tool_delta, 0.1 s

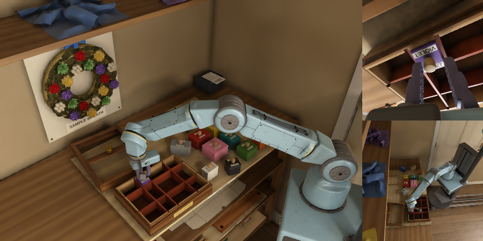R -154 923 879, 1 100 0, 89 -1 46, 28. Camera 1015, 0 60 80, 100 0 0

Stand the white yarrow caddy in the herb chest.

R496514481500500499500
